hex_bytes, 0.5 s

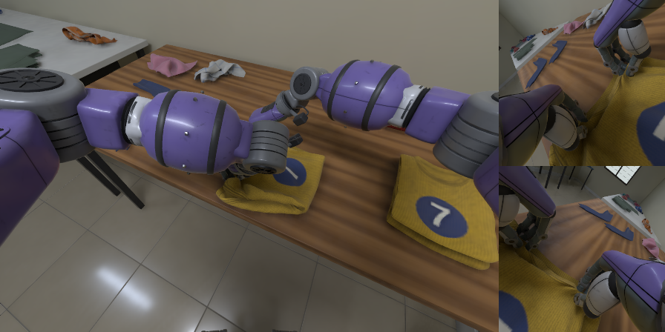R 38 419 420, 4 100 -1, -95 4 32, 0, tips 18 44 121, 21 59 125, 4 57 125, -13 53 122. L -25 421 292, 4 100 -3, 67 -4 -74, 0, tips 16 -48 119, 23 -60 125, 3 -57 124, -13 -54 122. Base. Head 0 52. Camera 437, 0 78 62, 100 0 0

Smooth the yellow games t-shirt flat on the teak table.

8027E77FF800800800FFF7FB81D7F67FB7F47F98057E48007FE7E17FB8008307FC800800800FFF7FF7DF7F57FF8227F88078107FB80080F801800800800800800
